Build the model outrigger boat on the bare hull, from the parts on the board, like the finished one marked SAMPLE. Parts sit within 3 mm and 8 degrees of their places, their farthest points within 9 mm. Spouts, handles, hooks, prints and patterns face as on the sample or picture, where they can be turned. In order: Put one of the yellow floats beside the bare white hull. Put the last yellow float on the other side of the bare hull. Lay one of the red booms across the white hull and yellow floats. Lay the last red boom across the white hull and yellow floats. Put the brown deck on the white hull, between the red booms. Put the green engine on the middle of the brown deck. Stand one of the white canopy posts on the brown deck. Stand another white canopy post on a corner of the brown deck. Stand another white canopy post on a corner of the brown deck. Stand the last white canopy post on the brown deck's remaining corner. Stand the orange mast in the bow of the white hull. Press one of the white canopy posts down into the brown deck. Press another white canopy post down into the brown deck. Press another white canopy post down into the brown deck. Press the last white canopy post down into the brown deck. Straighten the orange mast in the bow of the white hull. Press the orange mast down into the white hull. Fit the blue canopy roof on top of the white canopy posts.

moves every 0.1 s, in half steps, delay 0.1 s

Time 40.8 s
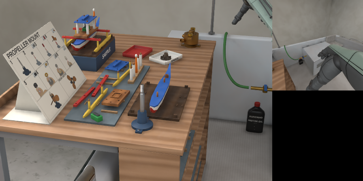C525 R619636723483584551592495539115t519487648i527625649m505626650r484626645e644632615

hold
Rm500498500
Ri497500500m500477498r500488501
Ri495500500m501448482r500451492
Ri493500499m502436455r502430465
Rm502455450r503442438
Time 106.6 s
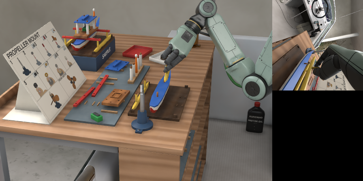C525 R528662643445581518471501404000t519543648i522565650m508554576r487552567e609670624

R551568444500496498500t502514496i502488496
R532576466t502509498i501493498m500500499
R514580485t502507498i501494498
R503566495t502507498i502492497m501500500
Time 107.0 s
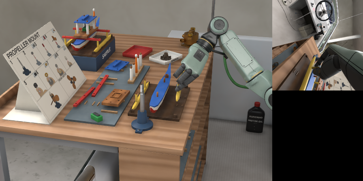C525 R537677632445582517473502404000t520543649i522566651m508554576r487552567e626674608

R502544500t502509497i502490497
R500522500t501512496i501489496
R500510500t501510497i501491497
Rt501507498i501493498m499500500
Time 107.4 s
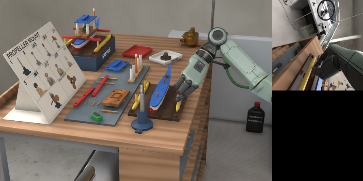C525 R537686632445582517473502404000t520543648i522566650m509554576r487552567e631675604

hold
R500500500m500500501r500500501
hold
hold
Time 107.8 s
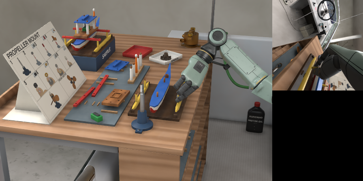C525 R537686632445582517473502404000t520543648i522566651m508554576r487552568e631675604

R500504500500500498500
R500506502
R500510502500500498500
R500512500
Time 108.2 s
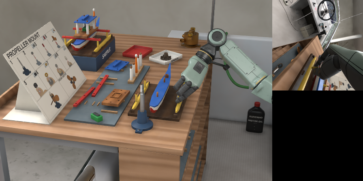C525 R537687632446582516473502404000t520543648i522566651m509554577r487552568e631675604

R499508496
R499506494
R499504496
R500504498498500500500
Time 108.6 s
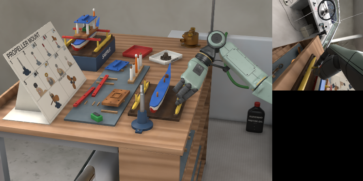C525 R537689632446583516473502404000t520543648i522566651m509554577r487552568e632675603

R500502500494500501500
R500502500494500501500
R500502502496500501500t500508498
Rt500509498
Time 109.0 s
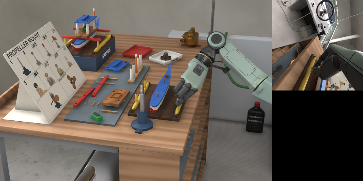C525 R537690632446583514473498404000t520542649i522565651m509554577r487552568e632675603

R500502502498500500500t500508498
hold
Rt501507498
hold
